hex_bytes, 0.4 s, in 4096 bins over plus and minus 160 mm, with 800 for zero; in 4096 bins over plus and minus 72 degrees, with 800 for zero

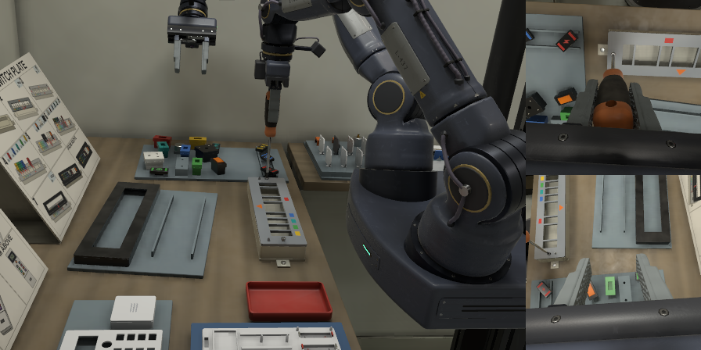R -145 265 1241, 6 75 -66, -100 0 -9, 49. L 45 335 1154, 0 100 1, 6 1 -100, 33. Base. Camera 529, 3 38 92, 100 -7 0

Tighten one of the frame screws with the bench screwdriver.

8008008008008008008EE8057FA7D27FD80C44FFFF800800800
